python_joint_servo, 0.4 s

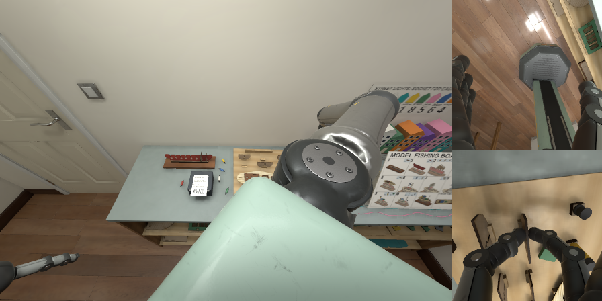R joints 89 102 -142 56 -53 29 -76, 49 -777 62, -10 13 -99, -59 79 17, 1, tips 0 -10 145, 23 103 129, 0 9 147, -23 103 129. L joints 125 45 -123 126 -71 15 -103, 432 222 303, 0 0 -100, 0 -100 0, 126, tips 0 76 145, 23 -74 147, 0 -74 147, -23 -74 147. Torso joints 841. Base. Head -51 49. Camera 102 -63 765, 41 -51 -75, -78 -63 0
right.servo_j([1.551, 1.783, -2.477, 0.979, -0.919, 0.509, -1.323])
right.gripper.move(0.001)
right.move_thumb(0.000, -0.010, 0.145)
right.move_index(0.023, 0.103, 0.129)
right.move_middle(0.000, 0.009, 0.147)
right.move_ring(-0.023, 0.103, 0.129)
left.servo_j([2.179, 0.790, -2.138, 2.205, -1.234, 0.269, -1.801])
left.gripper.move(0.126)
left.move_thumb(0.000, 0.076, 0.145)
left.move_index(0.023, -0.074, 0.147)
left.move_middle(0.000, -0.074, 0.147)
left.move_ring(-0.023, -0.074, 0.147)
torso.move(0.841)
base.move(0.000, 0.000, 0.000)
head.move(-0.889, 0.850)

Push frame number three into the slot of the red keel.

right.gripper.move(0.000)
right.move_thumb(0.000, 0.012, 0.133)
right.move_index(0.023, 0.094, 0.135)
right.move_middle(0.000, -0.023, 0.126)
right.move_ring(-0.023, 0.096, 0.135)
head.move(-0.887, 0.850)
